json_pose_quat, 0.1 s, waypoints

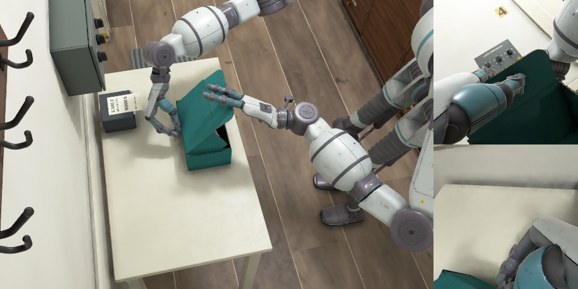R 783 112 82, -60 51 -62, 80 33 -50, 0, tips 21 52 152, 30 66 155, 6 65 154. L 630 134 167, 83 -1 -55, -55 7 -83, 60, tips 88 -108 106, 47 -181 114, 7 -195 119. Base. Camera 713 953 1331, -4 -53 -85, -100 6 1
{"right": {"position": [0.783, 0.112, 0.082], "rotation": [0.439, -0.577, -0.689, -0.002], "gripper": 0.000, "thumb": [0.021, 0.052, 0.152], "index": [0.030, 0.066, 0.155], "middle": [0.006, 0.065, 0.154]}, "left": {"position": [0.630, 0.134, 0.167], "rotation": [0.342, -0.598, 0.647, -0.325], "gripper": 0.060, "thumb": [0.088, -0.108, 0.106], "index": [0.047, -0.181, 0.114], "middle": [0.007, -0.195, 0.119]}, "base": [0.000, 0.000, 0.000]}

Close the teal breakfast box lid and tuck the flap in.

{"right": {"position": [0.783, 0.112, 0.081], "rotation": [0.440, -0.579, -0.686, -0.003], "thumb": [0.022, 0.058, 0.151], "index": [0.030, 0.059, 0.153], "middle": [0.006, 0.064, 0.153]}, "left": {"position": [0.645, 0.133, 0.147], "rotation": [0.422, -0.552, 0.611, -0.379], "gripper": 0.058, "index": [0.046, -0.181, 0.115], "middle": [0.008, -0.194, 0.121]}}
